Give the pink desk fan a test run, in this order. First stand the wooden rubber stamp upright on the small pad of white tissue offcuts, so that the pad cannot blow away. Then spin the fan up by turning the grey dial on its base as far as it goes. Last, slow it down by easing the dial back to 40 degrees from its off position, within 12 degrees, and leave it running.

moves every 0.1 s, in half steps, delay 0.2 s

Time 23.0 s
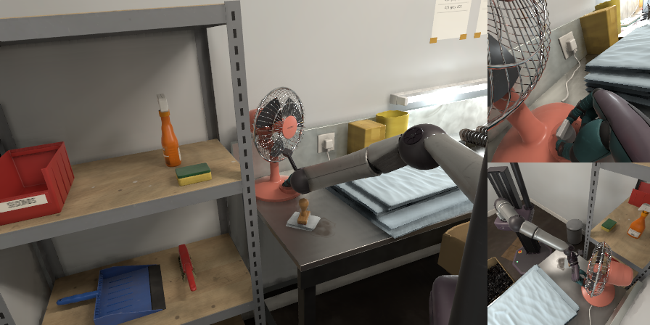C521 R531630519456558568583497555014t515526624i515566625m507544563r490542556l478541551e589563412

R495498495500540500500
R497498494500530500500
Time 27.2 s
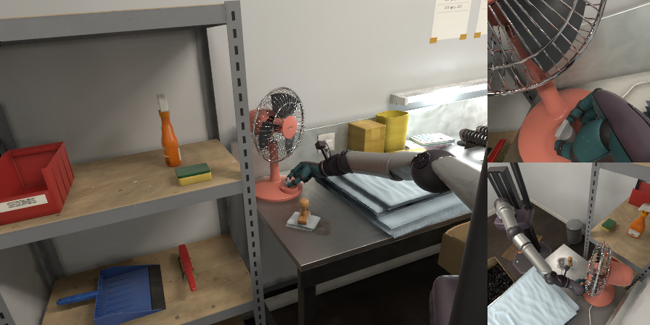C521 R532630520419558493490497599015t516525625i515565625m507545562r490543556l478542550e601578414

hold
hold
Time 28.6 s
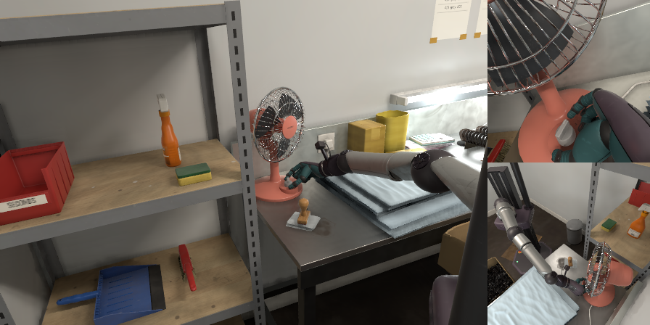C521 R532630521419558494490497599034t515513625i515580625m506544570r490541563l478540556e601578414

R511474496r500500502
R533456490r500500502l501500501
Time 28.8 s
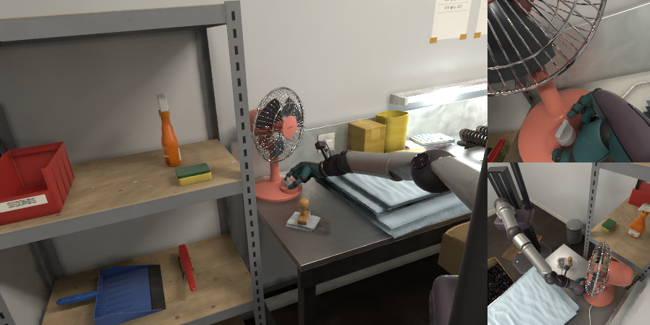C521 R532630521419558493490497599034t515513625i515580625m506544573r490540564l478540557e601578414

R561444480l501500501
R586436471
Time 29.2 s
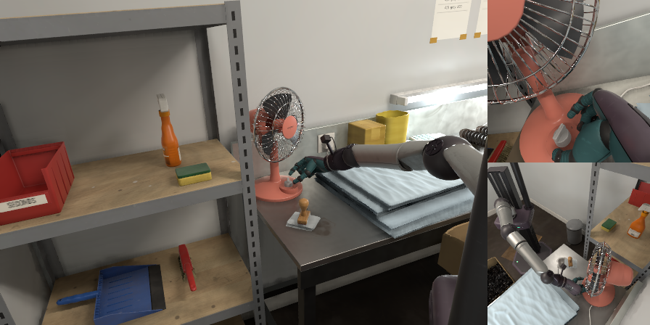C521 R538623519419558494490497599034t515513625i515580625m506544574r490540566l479540559e607570414

R572460470500498500500
R543476480
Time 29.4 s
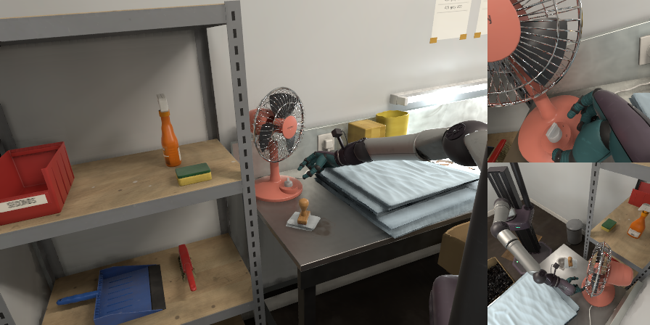C521 R546618516419558494490497599034t515513625i515580625m506544574r490540566l478539559e617562413

R522486488
hold
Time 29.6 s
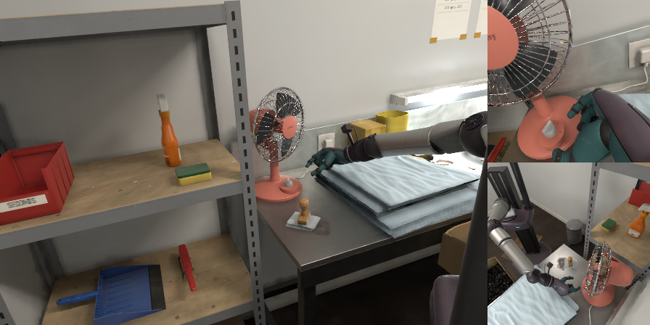C521 R552615514419558494490497599034t515513625i515580625m506544574r490540566l478539559e623557411

hold
hold
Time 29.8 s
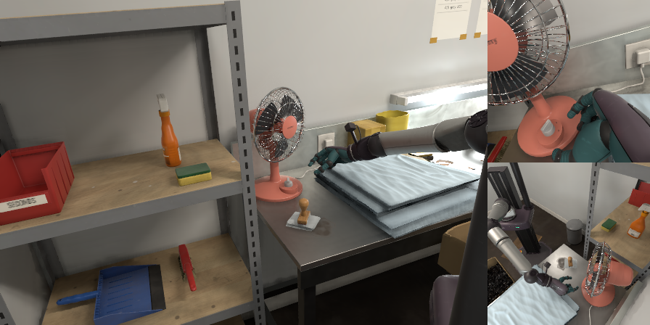C521 R554614513419558494490497599034t515513625i515580625m506544574r490540566l478539559e625556410

R502498498
hold
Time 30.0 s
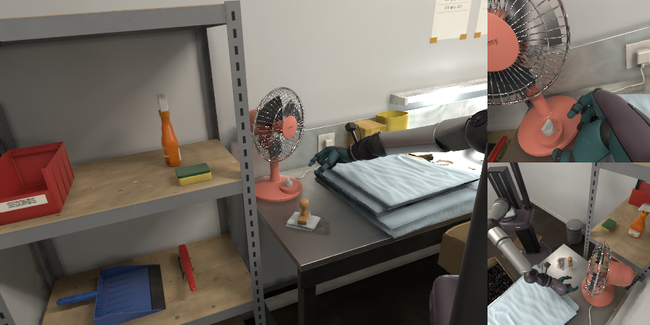C521 R554614513419558493489497599034t515513625i515580625m506544574r490540566l478539559e626556410

hold
hold
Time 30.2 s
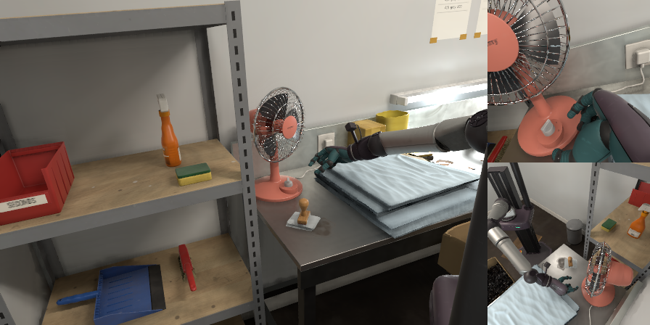C521 R554614513419558493489497599034t515513625i515580625m506544574r490540566l478539559e626556410

hold
hold
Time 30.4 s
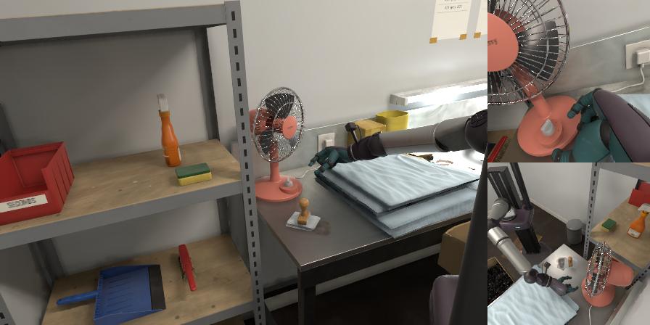C521 R554614513419558493489497599034t515513625i515580625m506544574r490540566l478539559e626556410

hold
hold
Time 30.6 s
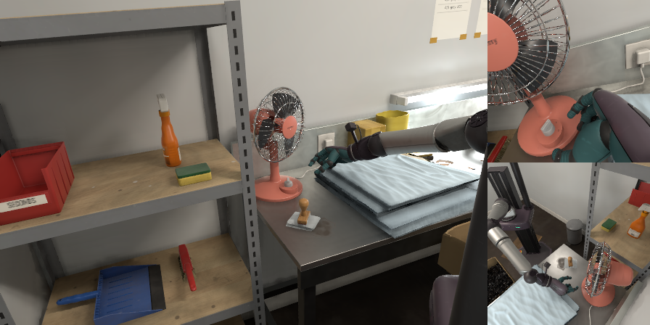C521 R554614513419558493489497599034t515513625i515580625m506544574r490540566l478539559e626556410

hold
hold
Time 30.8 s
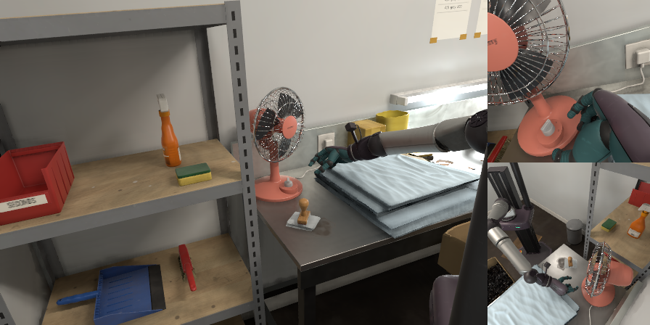C521 R554614513419558493489497599034t515513625i515580625m506544574r490540566l478539559e626556410

hold
hold
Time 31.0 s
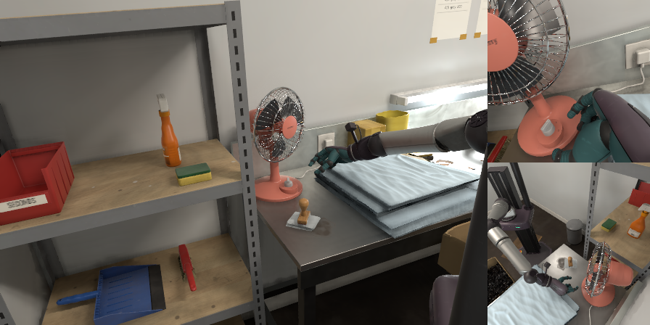C521 R554614513419558493489497599034t515513625i515580625m506544574r490540566l478539559e626556410

hold
hold
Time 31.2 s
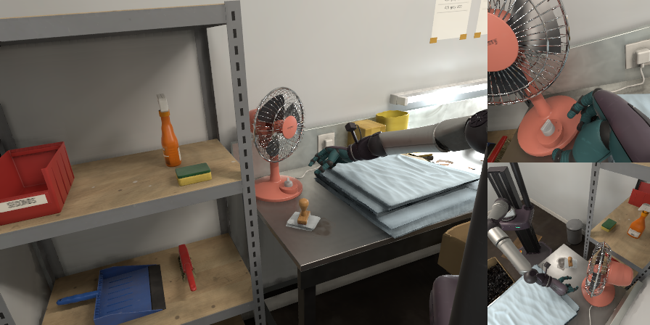C521 R554614513419558493489497599034t515513625i515580625m506544574r490540566l478539559e626556410

hold
hold
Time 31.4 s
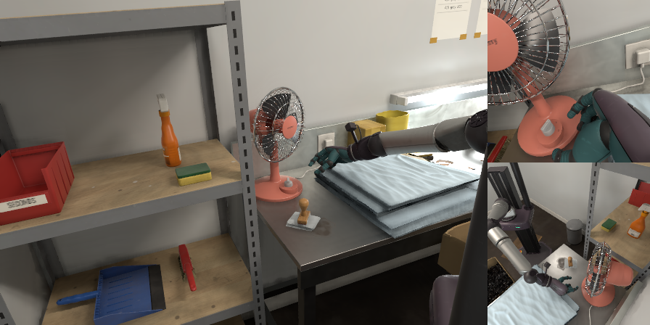C521 R554614513419558493489497599034t515513625i515580625m506544574r490540566l478539559e626556410

hold
hold
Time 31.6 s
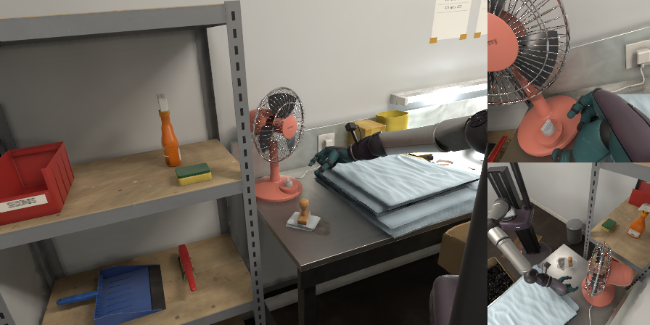C521 R554614513419558493489497599034t515513625i515580625m506544574r490540566l478539559e626556410

hold
hold
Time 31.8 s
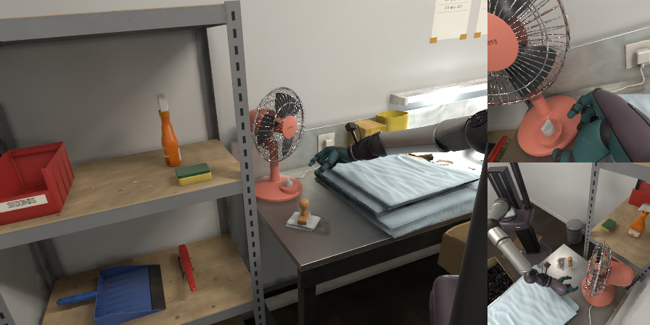C521 R554614513419558493489497599034t515513625i515580625m506544574r490540566l478539559e626556410

hold
hold
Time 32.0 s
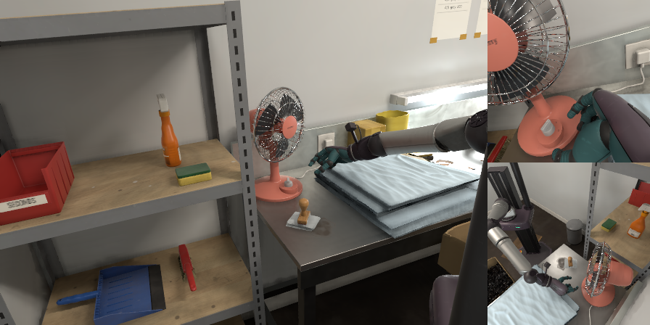C521 R554614513419558493489497599034t515513625i515580625m506544574r490540566l478539559e626556410

hold
hold
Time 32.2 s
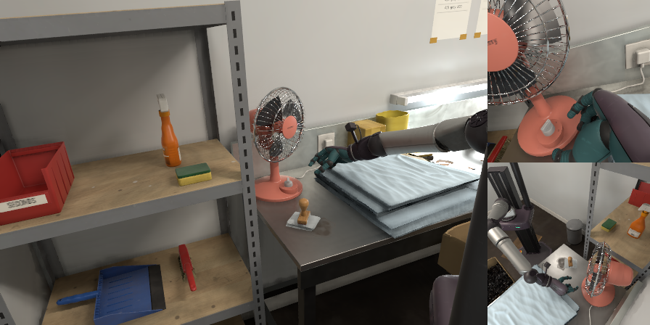C521 R554614513419558493489497599034t515513625i515580625m506544574r490540566l478539559e626556410

hold
hold
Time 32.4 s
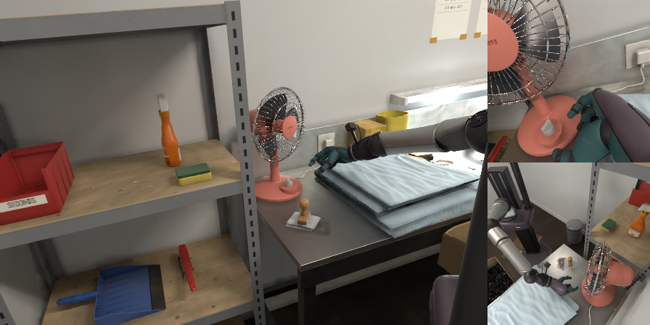C521 R554614513419558493489497599034t515513625i515580625m506544574r490540566l478539559e626556410

hold
hold
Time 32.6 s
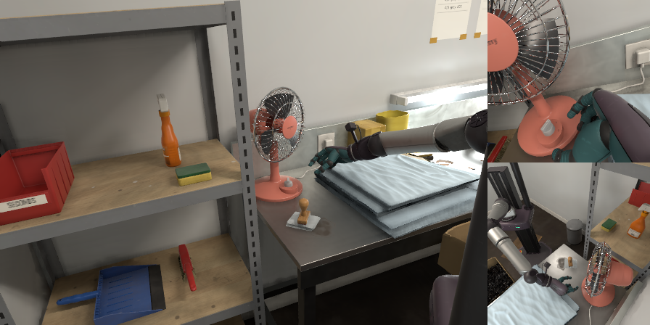C521 R554614513419558493489497599034t515513625i515580625m506544574r490540566l478539559e626556410

hold
hold
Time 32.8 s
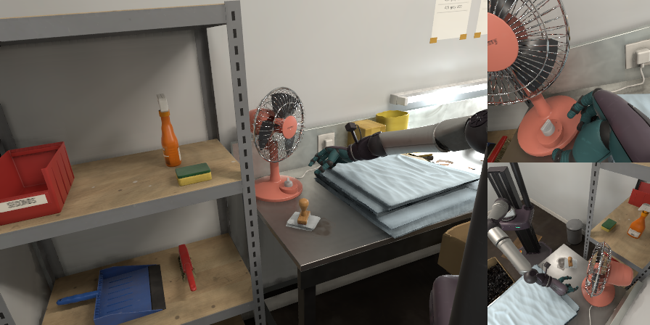C521 R554614513419558493489497599034t515513625i515580625m506544574r490540566l478539559e626556410

hold
hold
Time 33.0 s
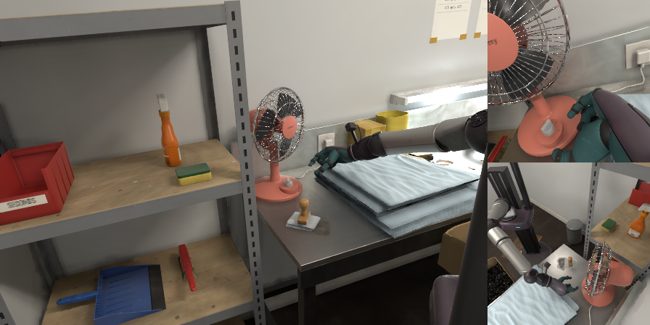C521 R554614513419558493489497599034t515513625i515580625m506544574r490540566l478539559e626556410

hold
hold
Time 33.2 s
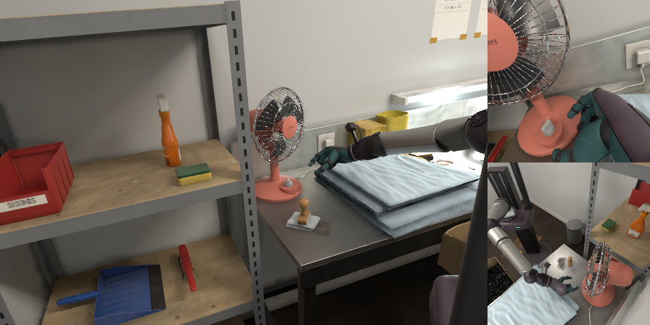C521 R554614513419558493489497599034t515513625i515580625m506544574r490540566l478539559e626556410

hold
hold
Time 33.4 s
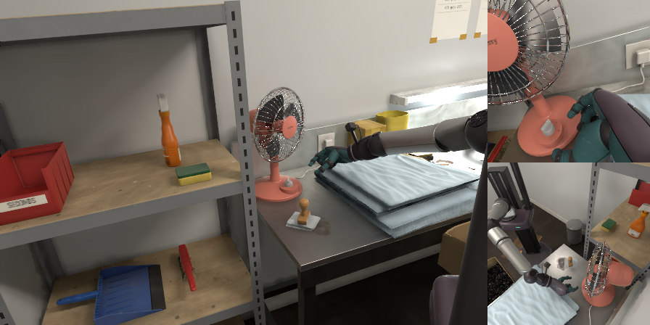C521 R554614513419558493489497599034t515513625i515580625m506544574r490540566l478539559e626556410

hold
hold
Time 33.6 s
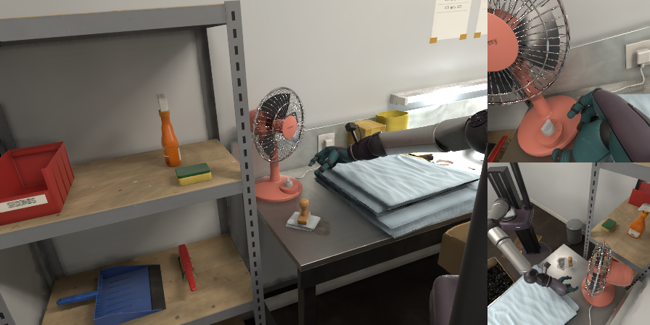C521 R554614513419558493489497599034t515513625i515580625m506544574r490540566l478539559e626556410

hold
hold
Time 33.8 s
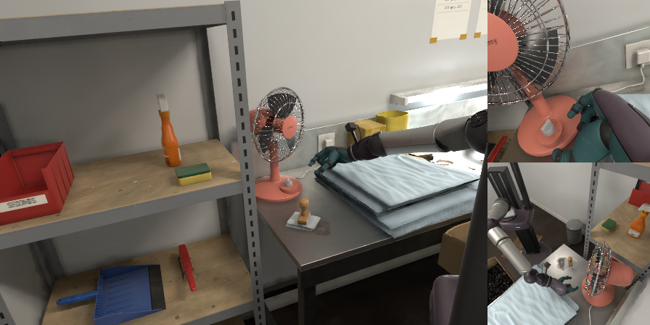C521 R554614513419558493489497599034t515513625i515580625m506544574r490540566l478539559e626556410

hold
hold
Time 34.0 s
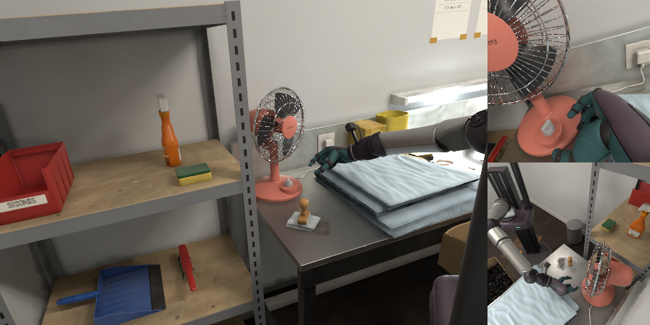C521 R554614513419558493489497599034t515513625i515580625m506544574r490540566l478539559e626556410

hold
hold
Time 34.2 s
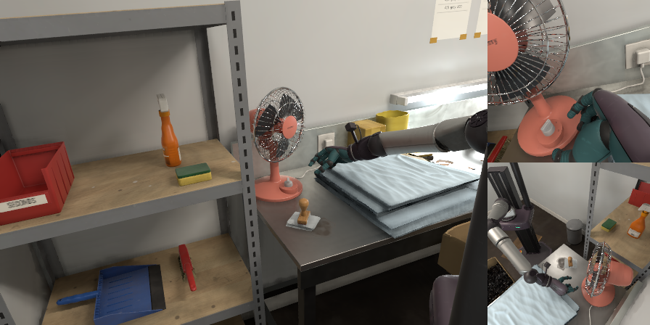C521 R554614513419558493489497599034t515513625i515580625m506544574r490540566l478539559e626556410

hold
hold
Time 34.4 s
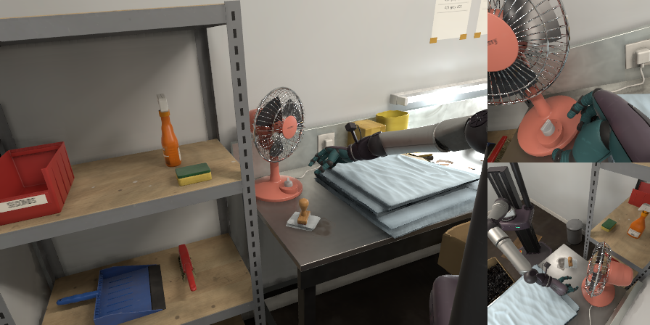C521 R554614513419558493489497599034t515513625i515580625m506544574r490540566l478539559e626556410

hold
hold
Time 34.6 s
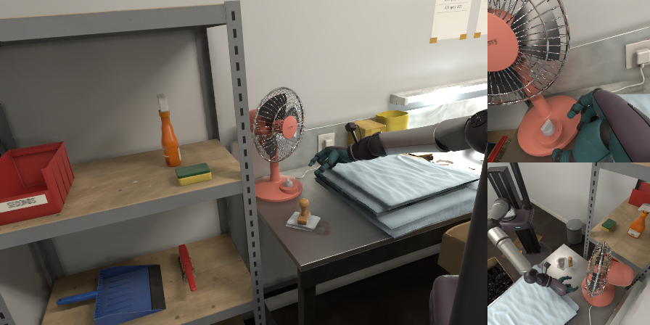C521 R554614513419558493489497599034t515513625i515580625m506544574r490540566l478539559e626556410

hold
hold
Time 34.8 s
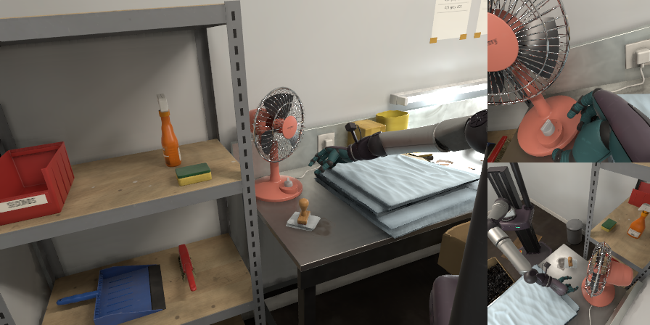C521 R554614513419558493489497599034t515513625i515580625m506544574r490540566l478539559e626556410

hold
hold
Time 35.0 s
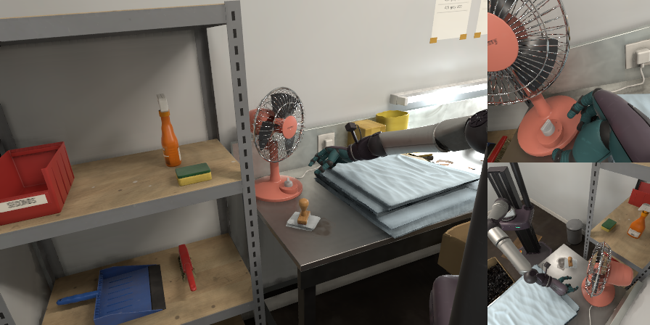C521 R554614513419558493489497599034t515513625i515580625m506544574r490540566l478539559e626556410

hold
hold
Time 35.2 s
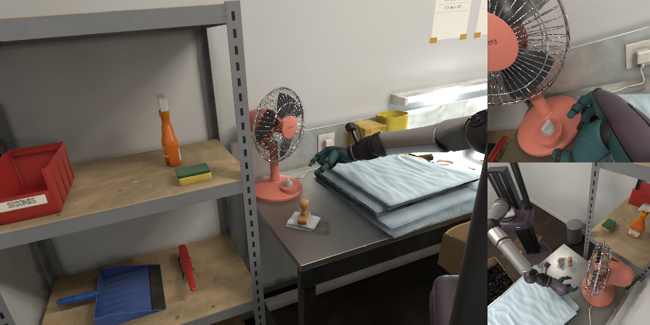C521 R554614513419558493489497599034t515513625i515580625m506544574r490540566l478539559e626556410

hold
hold
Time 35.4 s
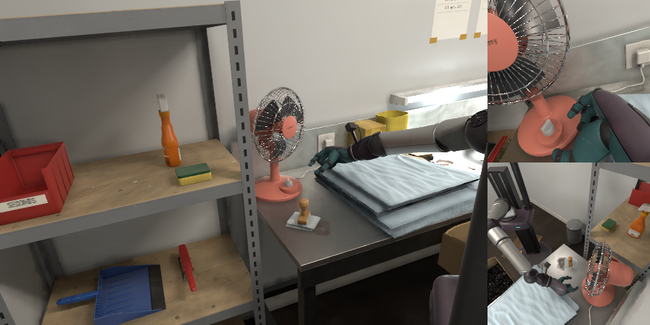C521 R554614513419558493489497599034t515513625i515580625m506544574r490540566l478539559e626556410

hold
hold
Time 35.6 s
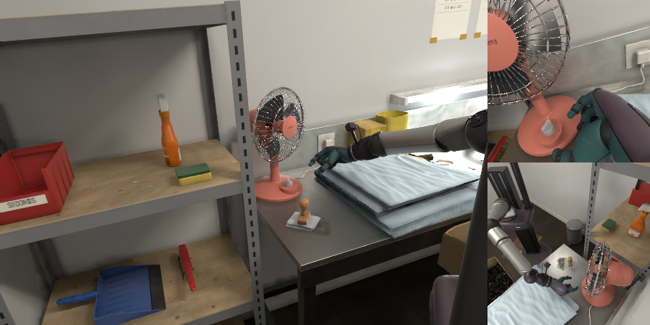C521 R554614513419558493489497599034t515513625i515580625m506544574r490540566l478539559e626556410

hold
hold
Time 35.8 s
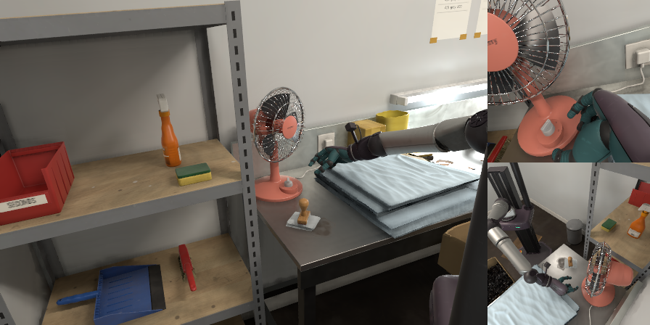C521 R554614513419558493489497599034t515513625i515580625m506544574r490540566l478539559e626556410

hold
hold
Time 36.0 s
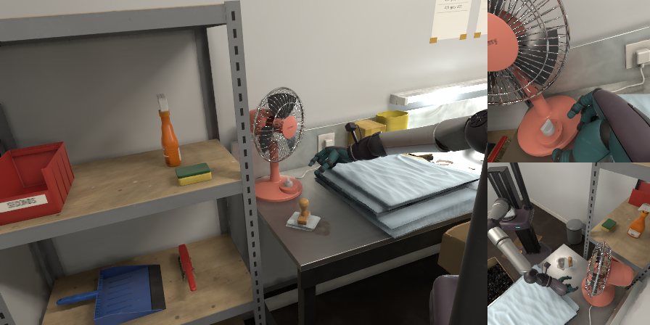C521 R554614513419558493489497599034t515513625i515580625m506544574r490540566l478539559e626556410

hold
hold
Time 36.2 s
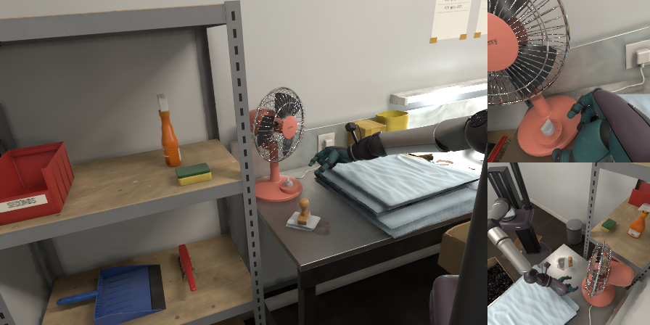C521 R554614513419558493489497599034t515513625i515580625m506544574r490540566l478539559e626556410

hold
hold
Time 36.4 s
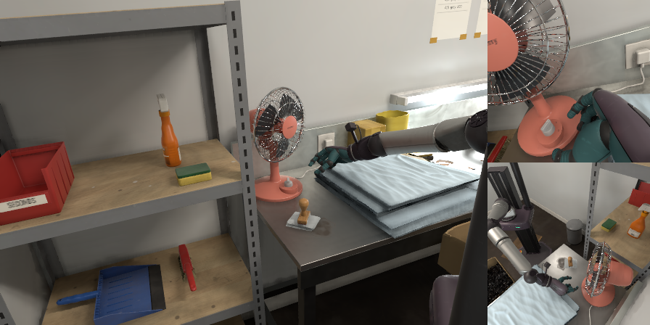C521 R554614513419558493489497599034t515513625i515580625m506544574r490540566l478539559e626556410

hold
hold
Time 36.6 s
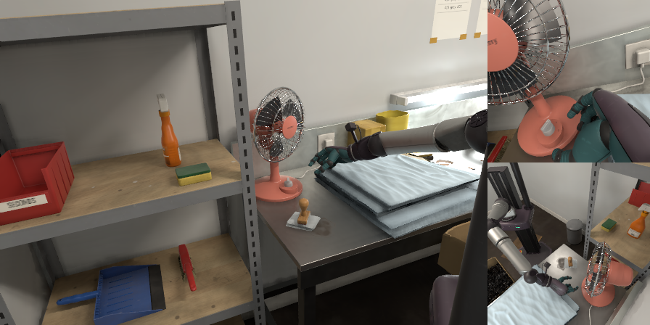C521 R554614513419558493489497599034t515513625i515580625m506544574r490540566l478539559e626556410

hold
hold
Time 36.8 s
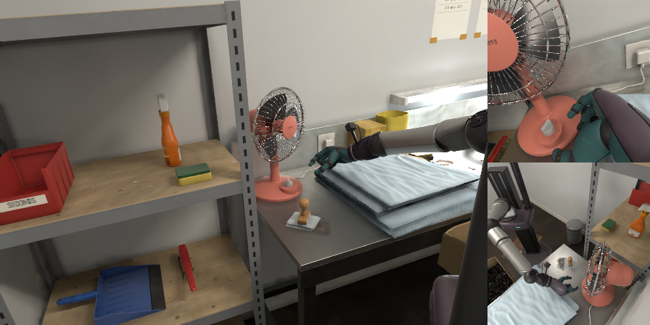C521 R554614513419558493489497599034t515513625i515580625m506544574r490540566l478539559e626556410

hold
hold
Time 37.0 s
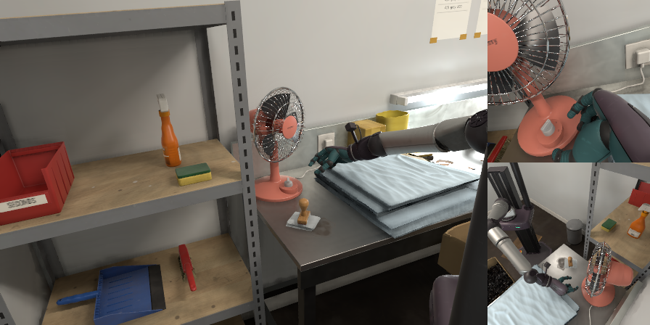C521 R554614513419558493489497599034t515513625i515580625m506544574r490540566l478539559e626556410

done
